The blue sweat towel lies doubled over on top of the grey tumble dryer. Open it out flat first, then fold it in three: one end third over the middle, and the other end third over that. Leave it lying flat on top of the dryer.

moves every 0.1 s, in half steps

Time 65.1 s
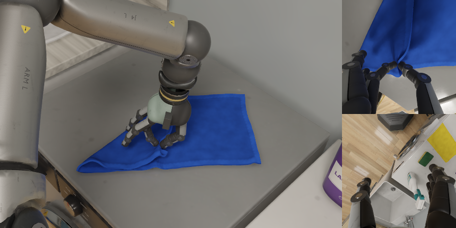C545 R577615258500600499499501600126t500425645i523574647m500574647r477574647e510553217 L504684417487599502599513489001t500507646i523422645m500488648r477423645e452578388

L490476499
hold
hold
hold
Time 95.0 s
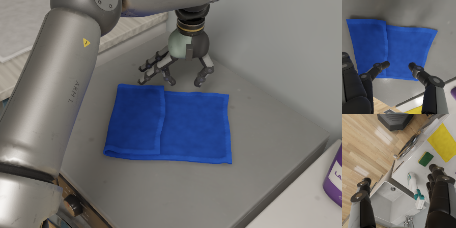C545 R577614258500600499499501600126t500425645i523574647m500574647r477574647e510553217 L518669451500600500600500500042t500531645i523397629m500471647r477398629e474580387

L525516458500502500500
L533522448
L538526439500502500500
L542528435500504498500
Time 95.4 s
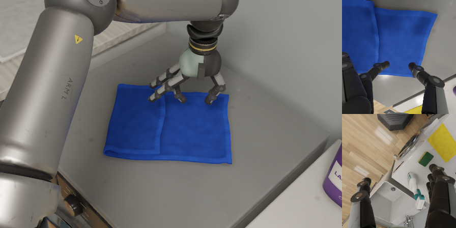C545 R577615258500600499499501600126t500425645i523574647m500574647r477574647e510553217 L525674440499600500600501499042t500531645i523397629m500471647r477398629e472580387

L544530431
L542530431500502500500
L540532433500502500500
L538536439
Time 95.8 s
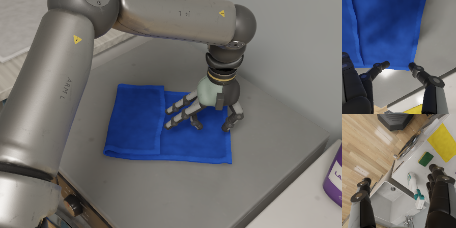C545 R577614258500600499499501600126t500425645i523574647m500574647r477574647e510553217 L535681425500600501600500497042t500531645i523397629m500471647r477398629e474581387

L527542456
L516546473
L507538486500502498500
L501524492
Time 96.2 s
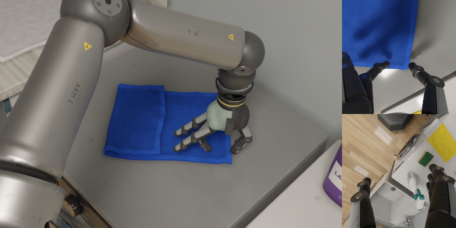C545 R577615258500600499499501600126t500425645i523574647m500574647r477574647e510553217 L540691419500600500600500496042t500531645i523397629m500471647r477398629e477586389

L500510494
L500500496500500500500
hold
hold
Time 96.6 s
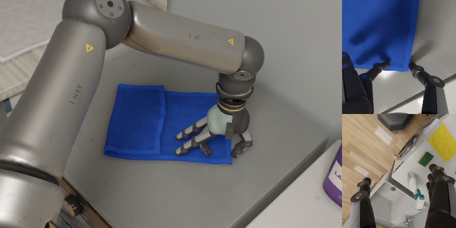C545 R577614258500600500499500600126t500425645i523574647m500574647r477574647e510553217 L540692418500600500600500496042t500531645i523397629m500471647r477398629e477586389

hold
hold
L496496498
hold
hold
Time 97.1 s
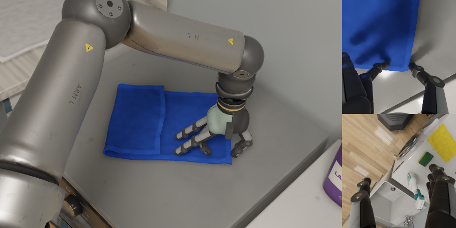C545 R577615258500600500499500600126t500425645i523574647m500574647r477574647e510553217 L540692418500600500600500496042t500531645i523397629m500471647r477398629e477586389

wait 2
L498500500
L498502498
L496502498
L496502498
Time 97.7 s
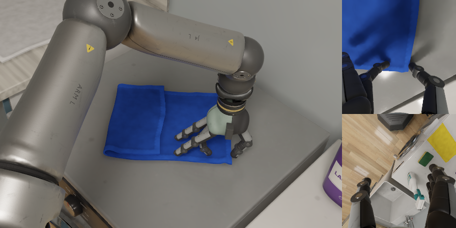C545 R577615258500600500499500600126t500425645i523574647m500574647r477574647e510553217 L540693418500600500600500496042t500531645i523397629m500471647r477398629e477587389

L498502498
hold
Lm500499500
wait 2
Lt500496500m500503500
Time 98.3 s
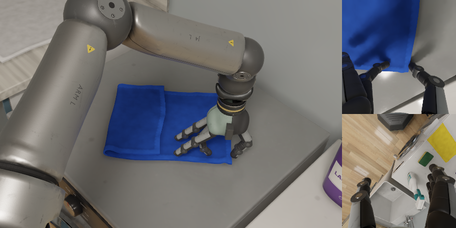C545 R577615258500600500499500600126t500425645i523574647m500574647r477574647e510553217 L540693418500600500600500496042t500531645i523397629m500471646r477398629e478587389

L496502498t500495500m500504501
Lt500495500
Lt500495500m500504501
Lt500495500m500505500
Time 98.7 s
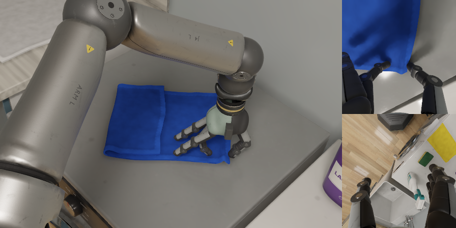C545 R577614258500600500499500600126t500425645i523574647m500574647r477574647e510553217 L540693418500600500600500496035t500526645i523397629m500473647r477398629e478587389

Lt500495500m500505500
Lt500495500m500505500
Lt500495500m500505500
Lt500495500m500505500
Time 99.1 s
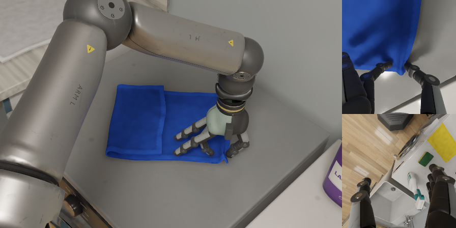C545 R577615258500600500499500600126t500425645i523574647m500574647r477574647e510553217 L540693419500600500600500496025t500520645i523397629m500478646r477398629e478587389

Lt500495500
Lt500495500m500504500
Lt500495500m500504500
Lt500495500
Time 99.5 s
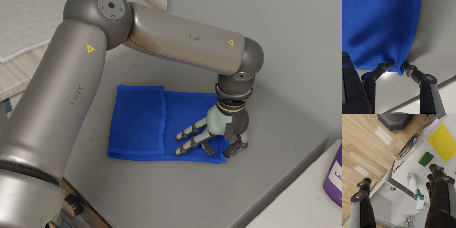C545 R577615258500600500499500600126t500425645i523574647m500574647r477574647e510553217 L540693419500600500600500496016t500515645i523397629m500482646r477398629e478587389

Lt500495500m500504501
Lt500495500
Lt500495500m500504501
Lt500495500m500504500
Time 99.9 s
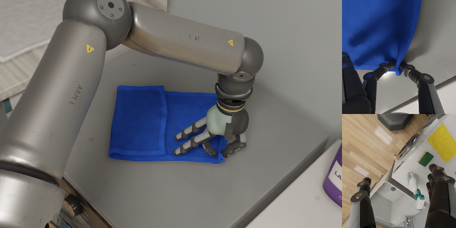C545 R577614258500600500499500600126t500425645i523574647m500574647r477574647e510553217 L540693419500600500600500496009t500511645i523397629m500484647r477398629e478587389

Lt500495500m500505500
Lt500494500m500501500
Lt500494499
Lt500493499
L498500496t500492496i500501501m500512496r500502501
Lt500485492i500504504m500524490r500506505
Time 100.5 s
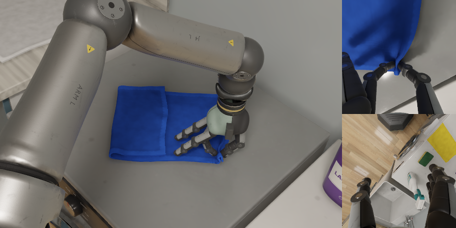C545 R577615258500600500499500600126t500425645i523574647m500574647r477574647e510553217 L540693418500600500600500496005t500506646i523397629m500484647r477398630e478587389

L496502498t500479487i500508506m500533483r500506505
Li500507506r500506505
Li500506505r500506505
Li500507505r500507505
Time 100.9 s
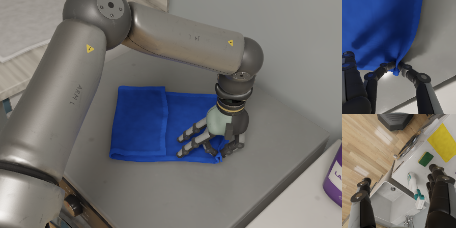C545 R577614258500600500499500600126t500425645i523574647m500574647r477574647e510553217 L540693418500600500600500496002t500505645i523404635m500486646r477405635e478587389

Lr500507504
Li500505503r500507504
L496494496i500506503r500507504
L490480497i500506504r500507504
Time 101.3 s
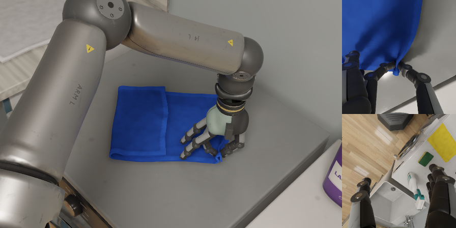C545 R577614258500600500499500600126t500425645i523574647m500574647r477574647e510553217 L540693418500600500600500496002t500505645i523411639m500486646r477412640e477587389

L482464497500500502500i500507504r500507504
L472450496i500506503r500507503
L458448495500500504500i500502501
L442454496500500504500i500502501
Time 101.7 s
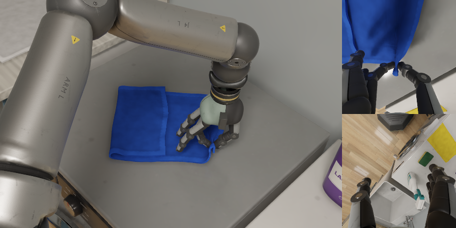C545 R577614258500600500499500600126t500425645i523574647m500574647r477574647e510553217 L534684418498600500600502496002t500505645i523419644m500486646r477421644e471581388

L432464496500500504500i500502501r500501501
L426474495500500504500i500502501
L424484495500500504500
L422490497i500501500
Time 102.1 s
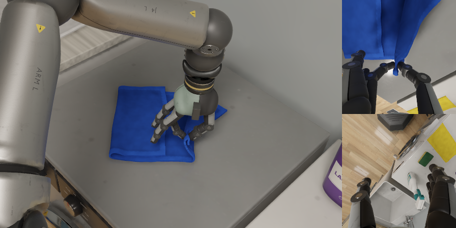C545 R577614258500600500499500600126t500425645i523574647m500574647r477574647e510553217 L520679418496600501600504496002t500505645i523420645m500486646r477422645e458576386

L420498495
L422506495498500502500i500501500
L424514495i500501500
L428524497
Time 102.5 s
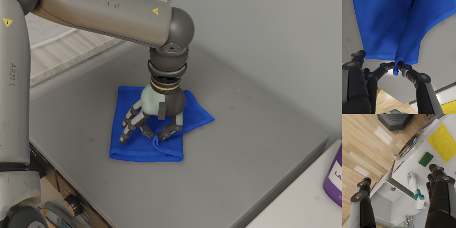C545 R577614258500600500499500600126t500425645i523574647m500574647r477574647e510553217 L501680417495600500600505496002t500505645i523422645m500486646r477422645e446572384

L438530496
L454534497
L470532498
L482526497
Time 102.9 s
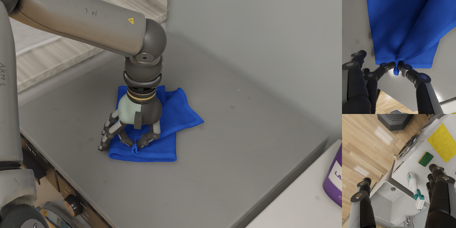C545 R577614258500600500499500600126t500425645i523574647m500574647r477574647e510553217 L490687417495600500600505496002t500505645i523422645m500486646r477422645e441573383

L490516497
hold
hold
hold
L498498498
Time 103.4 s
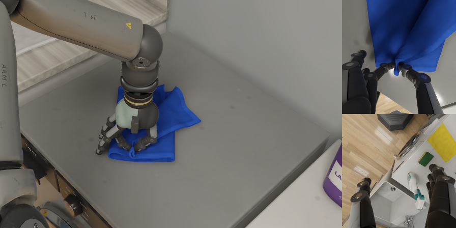C545 R577615258500600500499500600126t500425645i523574647m500574647r477574647e510553217 L489690417495600500600505496002t500505645i523422645m500486646r477422645e440574383

Lt500482489i500499500m500530485r500499499
Lt500494495i500492496m500518492r500491496
Lt500514499i500486492m500498499r500486492
Lt500521500i500482489m500486501r500482489
Lt500525500i500484489m500482501r500487491
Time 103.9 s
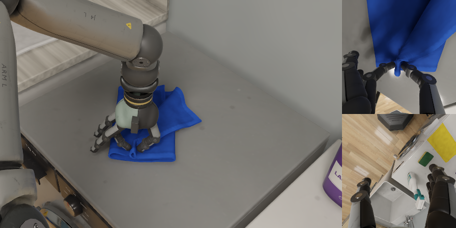C545 R577615258500600500499500600126t500425645i523574647m500574647r477574647e510553217 L489690417495600500600505496019t500518645i523407637m500481646r477408637e440574383

Li500487490r500487490
Lt500510500m500493500
Lm500499500
Li500498499
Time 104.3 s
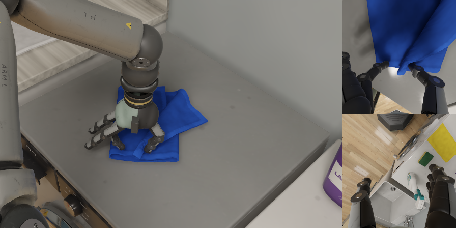C545 R577615258500600500499500600126t500425645i523574647m500574647r477574647e510553217 L489690417495600500600505496043t500531645i523398629m500470647r477398630e440574383

hold
hold
hold
L492498499
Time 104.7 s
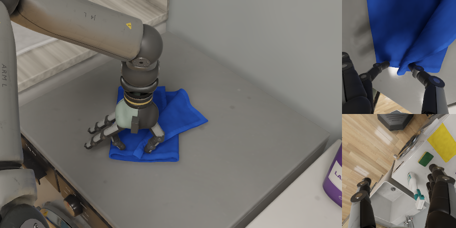C545 R577615258500600500499500600126t500425645i523574647m500574647r477574647e510553217 L489690417495600500600505496042t500531645i523397629m500471647r477398629e440574383

L476496500
L460492501
L444488502
L444476506
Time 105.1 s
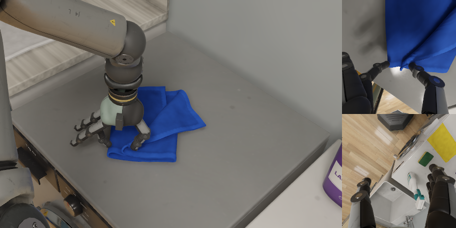C545 R577615258500600499499501600126t500425645i523574647m500574647r477574647e510553217 L481689418495600500600505496043t500531645i523397629m500471647r477398629e436571380

L479448511502500498500
L519434521500502496500
L552448531
L571470538500504498500
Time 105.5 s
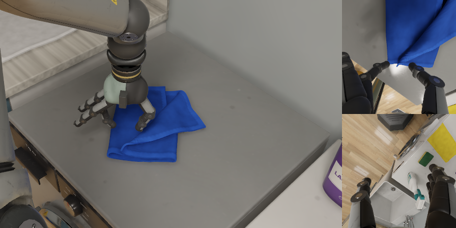C545 R577614257500600500499500600126t500425645i523574647m500574647r477574647e510553217 L486677423497600500600503495043t500531645i523397629m500471647r477398629e437566378

L577484539500504498500
L579488539500504498500
L577488537502504498500
L577486537502504498500
